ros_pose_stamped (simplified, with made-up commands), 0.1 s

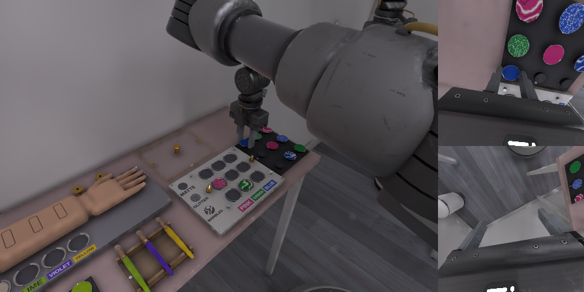R 506 -279 229, 0 0 -100, 0 100 0, 110. L 548 122 27, 0 0 -100, -96 -29 0, 36. Base. Camera 20 497 521, 69 -37 -63, -45 -89 2
right_pose: {position: {x: 0.5057, y: -0.2791, z: 0.2291}, orientation: {x: 0.000, y: -1.000, z: 0.000, w: 0.001}}
right_gripper: {position: 0.1100}
left_pose: {position: {x: 0.5478, y: 0.1222, z: 0.0272}, orientation: {x: -0.804, y: 0.594, z: -0.002, w: 0.001}}
left_gripper: {position: 0.0355}
base: {forward: 0.0000, left: 0.0000, turn_left: 0.000}

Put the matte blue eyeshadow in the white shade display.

left_pose: {position: {x: 0.5441, y: 0.1294, z: 0.0453}, orientation: {x: -0.804, y: 0.594, z: -0.002, w: 0.001}}
left_gripper: {position: 0.0325}
base: {forward: 0.0002, left: 0.0000, turn_left: 0.000}
